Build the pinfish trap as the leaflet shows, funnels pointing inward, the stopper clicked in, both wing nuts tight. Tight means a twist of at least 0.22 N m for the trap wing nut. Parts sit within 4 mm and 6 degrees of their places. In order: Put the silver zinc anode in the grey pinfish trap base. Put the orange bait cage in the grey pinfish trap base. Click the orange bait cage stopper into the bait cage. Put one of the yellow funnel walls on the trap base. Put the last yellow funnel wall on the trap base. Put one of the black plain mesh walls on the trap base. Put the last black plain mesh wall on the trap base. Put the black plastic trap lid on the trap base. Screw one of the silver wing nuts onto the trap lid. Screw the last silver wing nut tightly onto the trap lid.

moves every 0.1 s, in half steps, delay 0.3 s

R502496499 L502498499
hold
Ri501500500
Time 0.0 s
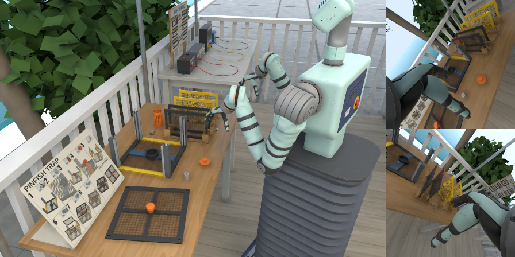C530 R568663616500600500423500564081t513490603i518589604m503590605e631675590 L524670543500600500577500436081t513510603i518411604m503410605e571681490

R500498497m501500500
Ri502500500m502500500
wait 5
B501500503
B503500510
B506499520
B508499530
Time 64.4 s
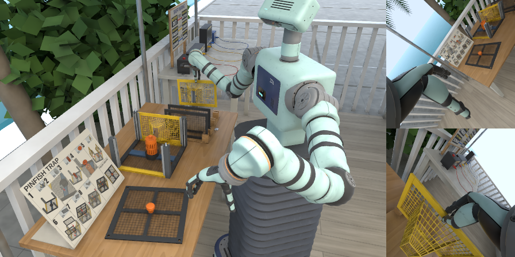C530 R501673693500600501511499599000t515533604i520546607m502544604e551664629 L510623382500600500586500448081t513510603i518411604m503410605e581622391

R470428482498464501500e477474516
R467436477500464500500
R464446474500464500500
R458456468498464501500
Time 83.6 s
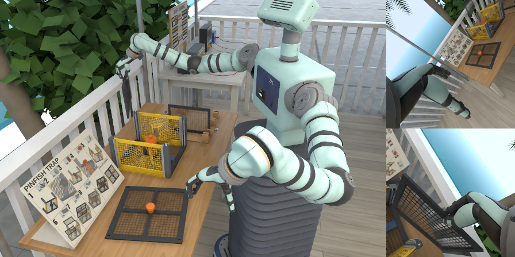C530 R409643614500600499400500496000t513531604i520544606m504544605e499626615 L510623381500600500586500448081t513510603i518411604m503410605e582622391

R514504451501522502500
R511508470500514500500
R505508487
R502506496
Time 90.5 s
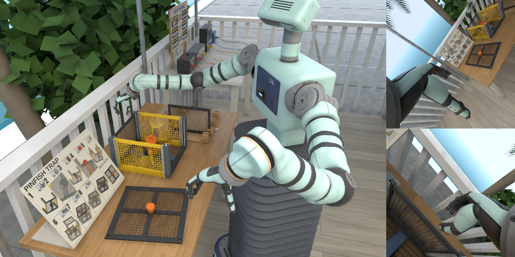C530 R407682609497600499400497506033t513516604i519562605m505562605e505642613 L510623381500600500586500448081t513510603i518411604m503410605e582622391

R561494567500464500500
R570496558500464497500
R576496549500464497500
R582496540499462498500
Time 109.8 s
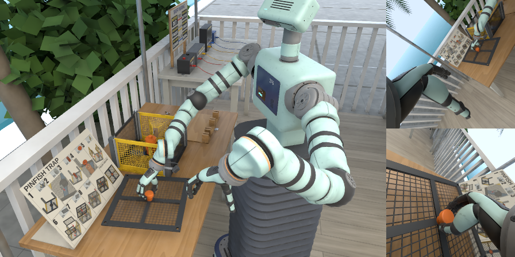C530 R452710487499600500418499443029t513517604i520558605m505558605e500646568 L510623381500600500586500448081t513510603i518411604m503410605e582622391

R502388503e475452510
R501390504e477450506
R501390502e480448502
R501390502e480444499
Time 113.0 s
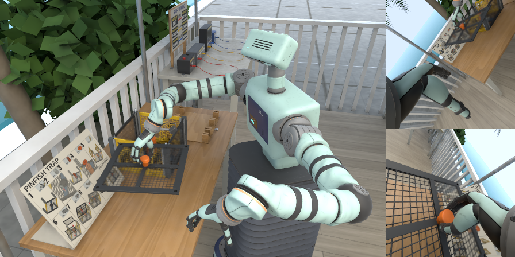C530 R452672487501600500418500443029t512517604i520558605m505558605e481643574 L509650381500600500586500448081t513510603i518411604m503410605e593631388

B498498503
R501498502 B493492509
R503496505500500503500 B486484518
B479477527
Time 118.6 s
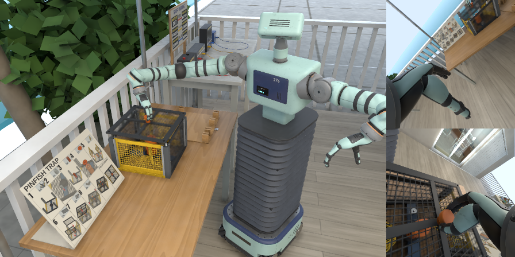C530 R442681586501600500542500409029t513517604i519558606m505558605e480649657 L617650450500600500600500501081t513510603i518411604m503410605e685631500

R504498502
R504502502502498499500
R504504502500496497500
R502506503500496497500
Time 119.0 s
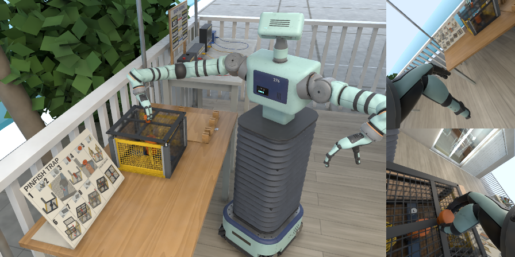C530 R442681586500600500542500409029t513517604i519558606m505558605e480649657 L617650450500600500600500501081t513510603i518411604m503410605e685631500

R502508503
R504508502
R504506502t499515497
R501506502
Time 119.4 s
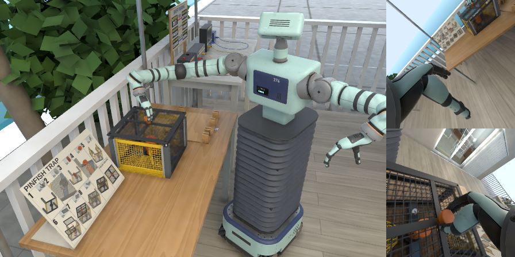C530 R442683586502600501544500410029t513517604i519558606m505558605e480650656 L617650450500600500600500501081t513510603i518411604m503410605e685631500

R501506502
R501508502
R501506502
R501502502
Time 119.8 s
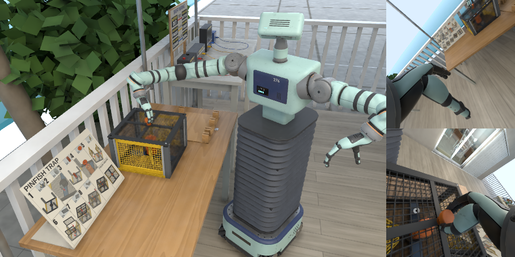C530 R442686586502600501544500410029t512517604i519558606m505558605e480651656 L617650450500600500600500501081t513510603i518411604m503410605e685631500

hold
hold
R501498502t500509498i500496499m500495499
Rt500502500i500499500m500499500
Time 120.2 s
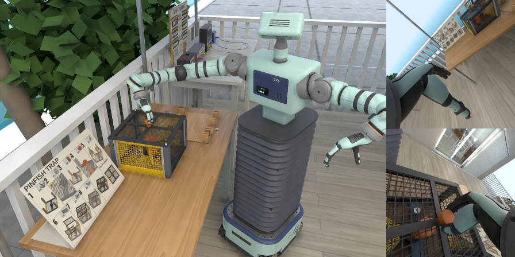C530 R442687586502600501544500410030t512516604i519558606m505558605e480652656 L617650450500600500600500501081t513510603i518411604m503410605e685631500

R501496502t500499500i500501500m500501500
Rt500499500i500502500m500502500
R502494503t500499500i500502500m500502500
R502490503t500498500i500503500m500503500
R501476504t500493500i500509500m500508500
R500458507t500493500i500510500m500510500
R500446524498496501500t500496500
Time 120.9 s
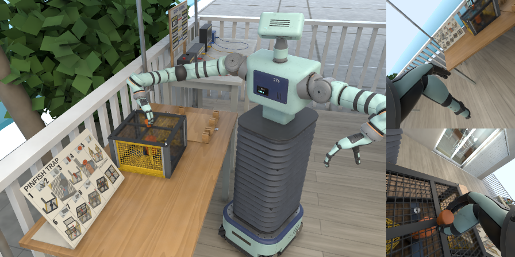C530 R442687586502600501544500410035t512514604i520561606m505561606e480651656 L617650450500600500600500501081t513510603i518411604m503410605e685631500

R497446548498494504500
R493464573496492508500t501500500
R492486593494488509500
R490500605492488510500
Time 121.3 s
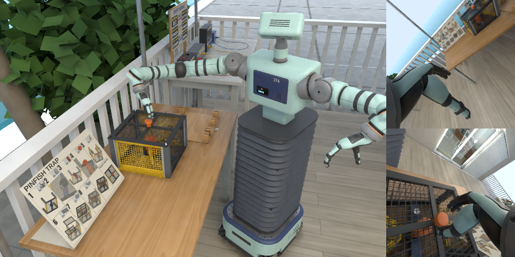C530 R442677592500600500546500411050t512508604i520570606m505571606e480646660 L617650450500600500600500501081t513510603i518411604m503410605e685631500

R490508605492488510500
R489514603494488509500
R491518602494488509500
R491518602494488509500
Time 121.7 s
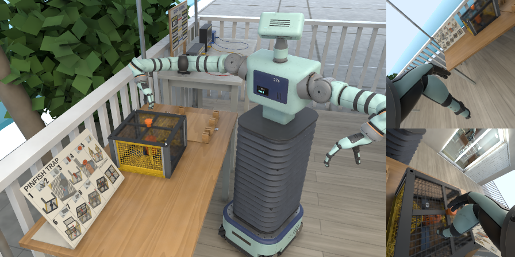C530 R439676613493600494554499416050t513508604i520571606m505571606e485643676 L617650451500600500600500501081t513510603i518411604m503410605e685631500

R491518599494488509500e522508536
R492526583494490509500e521524527
R496538564497492507500e513530515
R498556536500494503500
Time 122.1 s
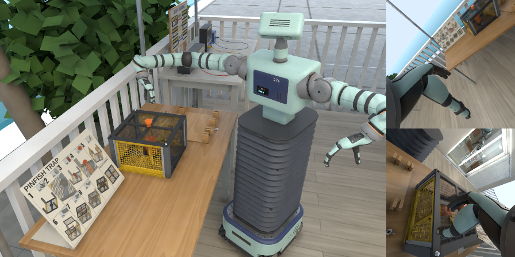C530 R437680634486598488561499421050t513508604i520571606m505571606e491642686 L617650450500600500600500501081t513510603i518411604m503410605e684631499

R501574512
R501586502
R503594500
R504598502
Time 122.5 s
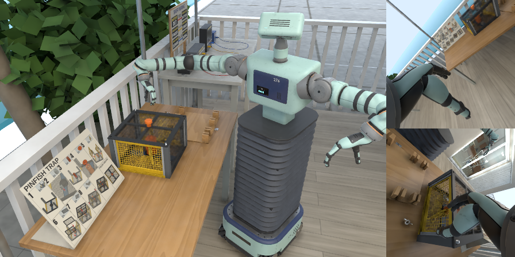C530 R436692643484598485565499424050t513508604i520571606m505571606e494650688 L617650451500600500600500501081t513510603i518411604m503410605e684631499

R504598502
R503588500
R503572500
R503550500
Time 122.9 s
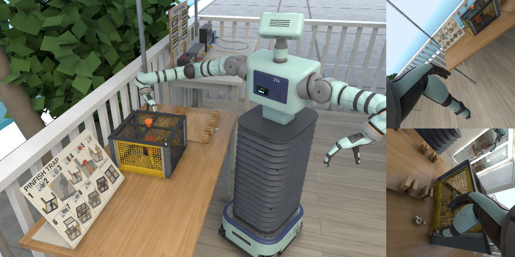C530 R436714643484598485565499424050t513508604i520571606m505571606e495663683 L617650451500600500600500501081t513510603i518411604m503410605e684631499

R503530500
R501514502
R501506502
hold
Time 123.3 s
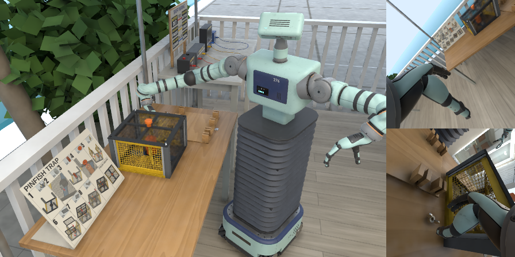C530 R436727643484598485565499424050t513508604i520571606m505571606e495669678 L617650450500600500600500501081t513510603i518411604m503410605e684631499

hold
hold
R502512499501502502500t500505500i500496500m500495500
R503528498
R502536499500500503500t500505500i500496500m500495500
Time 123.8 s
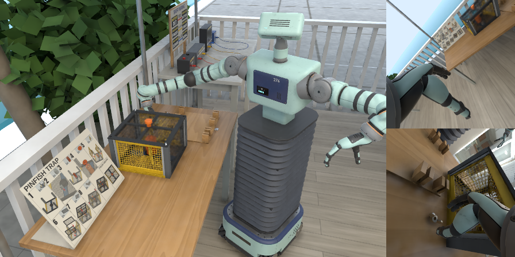C530 R436728643484598485565499424050t513508604i520571606m505571606e495670678 L617650450500600500600500501081t513510603i518411604m503410605e684631499

R503536500t500504500i500495500m500494500
R503526500t500504500i500495500m500494500
R500516500t500504500i500494500m500494500
R501508502t500504500i500494500m500494500
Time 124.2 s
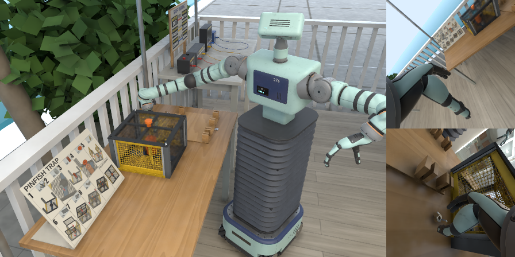C530 R436735642483597486564500423041t513513604i520566606m505566606e495673675 L617650450500600500600500501081t513510603i518411604m503410605e684631499

R501502502t500504500i500494500m500494500
R501502502t500504500i500493500m500494500
Rt500504500i500492499m500494499
Rt500504500i500492499m500494499
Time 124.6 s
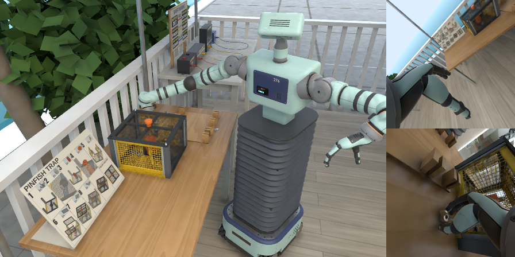C530 R436738642482597485564500423029t513518605i519560606m505558606e495674673 L617650450500600500600500501081t513510603i518411604m503410605e684631499

Rt499505500i500492499m500495500
Rt499505500m500495500
Rt500505500i500494500m500495500
Rt500500499i500495500m500500499
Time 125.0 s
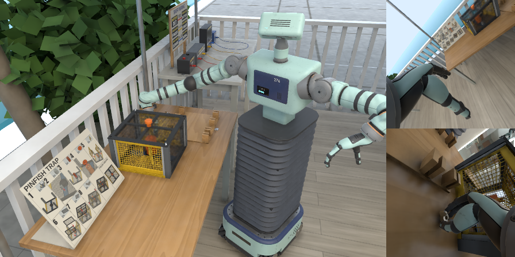C530 R437738642482597485564500423018t513522605i520554606m505550605e495674673 L617650450500600500600500501081t513510603i518411604m503410605e684631499

Rt500502499i500497499m500499499
Rt500507498m500497498
Rt501511498i500497499m500495499
R501498504t501510498i500497499
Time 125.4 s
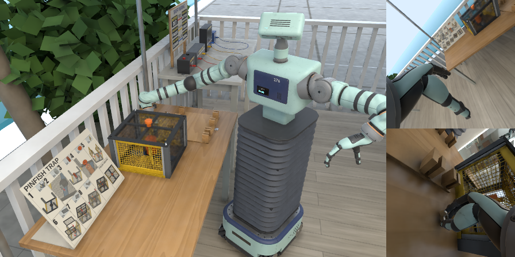C530 R437738642482597485564500423014t513523605i520550606m506548605e495674673 L617650450500600500600500501081t513510603i518411604m503410605e684631499

R501480504i499496499
R500454503t501507498m499496498
R501426502i499495498
R503406500
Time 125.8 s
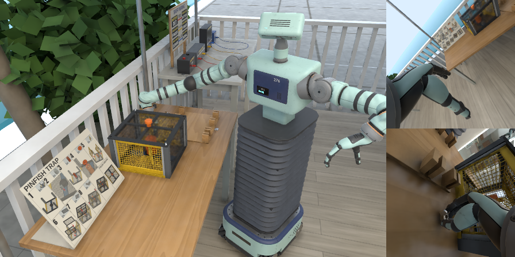C530 R437738642483597486564500423011t513526604i520550606m506547606e495674674 L617650450500600500600500501081t513510603i518411604m503410605e684631499

R503394500
R503390500
R503392500
R501392502
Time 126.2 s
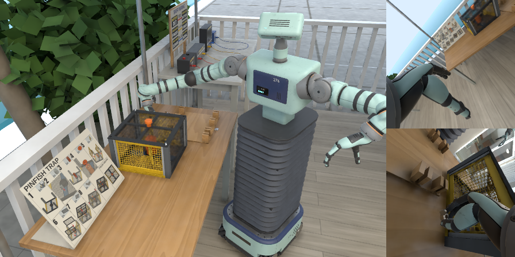C530 R436721642482597486564501423011t513525604i520550605m505547605e496666683 L617650451500600500600500501081t513510603i518411604m503410605e684631499

R501392502e493432517
R502398499
R506414491499498498500
R510434479499496498500
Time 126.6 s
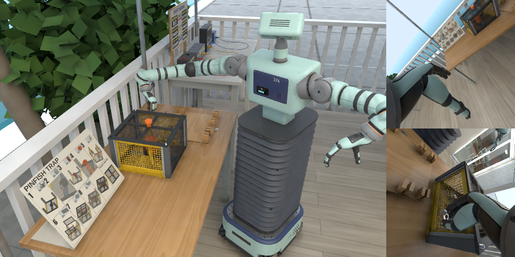C530 R436698642482597486564501423011t513525604i520550605m505547605e495652689 L617650450500600500600500501081t513510603i518411604m503410605e684631499

R516456452500490500500t500507499i499496499m500498499
R524474427500486500500t500506499
R530478411499484498500
R533480404499482498500t500507498
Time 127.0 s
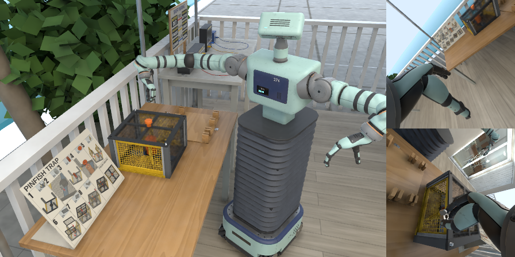C530 R438681638483597486566501425011t513525604i520550605m505547605e493644688 L617650451500600500600500501081t513510603i518411604m503410605e684631499

R533482401498482501500t500508498
R532482399498482501500i499495498
R532486399497482500500m500497499
R532490399497482500500
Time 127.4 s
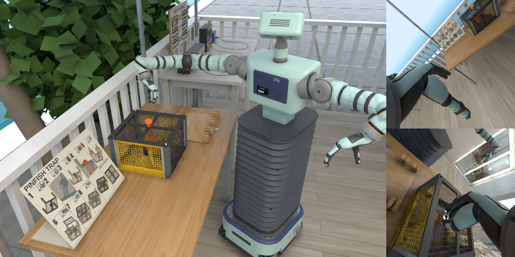C530 R444677618485598484575501434011t513525605i520550606m505547605e488645679 L617650450500600500600500501081t513510603i518411604m503410605e684631499

R533492401498482501500
R534494398498482501500
R534498398497482500500
R533500401497482500500
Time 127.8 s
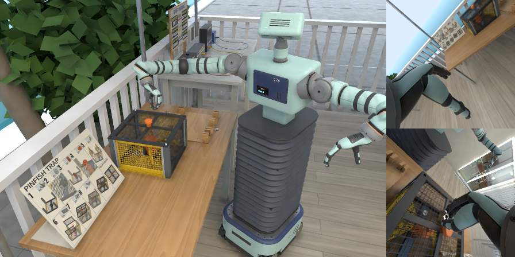C530 R451675596487598482583501445011t512525605i520550605m505547605e482649664 L617650450500600500600500501081t513510603i518411604m503410605e684631499

R533502401498482501500
R533504401498482501500
R533506401498484501500
R531510405498484501500
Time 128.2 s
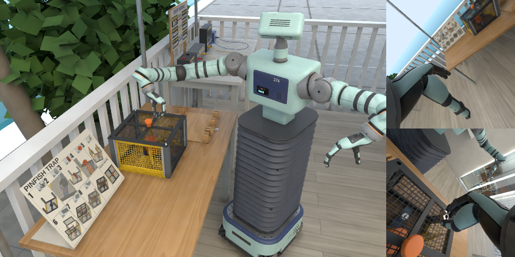C530 R458675574490598480590500457011t512525605i520550605m505547605e479651644 L617650450500600500600500501081t513510603i518411604m503410605e685631500

R526516416498486501500
R523522432498488501500
R514526461
R505526487498498501500
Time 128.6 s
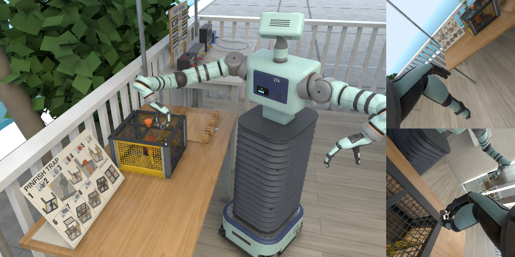C530 R464678552493598479595500469011t512525605i520550605m505547605e481651623 L617650450500600500600500501081t513510603i518411604m503410605e685631500

R502518499t501507498m500498499
R501510504t501506499i499496499
hold
hold
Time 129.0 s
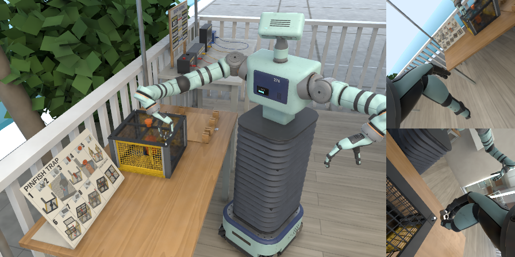C530 R467683544493597479596501473011t512525605i520550605m505547605e483653617 L617650450500600500600500501081t513510603i518411604m503410605e685631500

R501498502
hold
hold
hold
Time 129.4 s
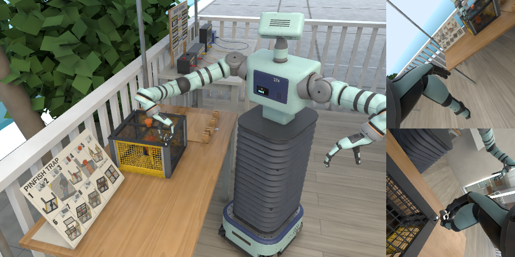C530 R467685544493597478596501473011t513525605i520550605m505547605e483654618 L617650450500600500600500501081t513510603i518411604m503410605e685631500

hold
hold
R499496506
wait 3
R501508504
R501518504500498497500
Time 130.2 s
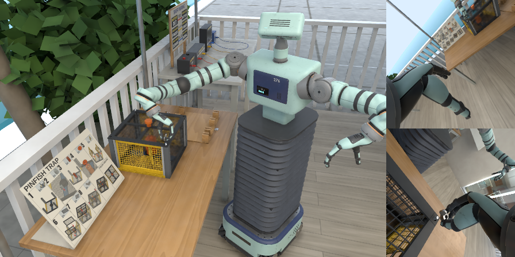C530 R467685544493597478596501473011t513525605i520550605m505547605e483654618 L617650450500600500600500501081t513510603i518411604m503410605e685631500

R499518506
R501512504500500500500
R502508503
R500508503
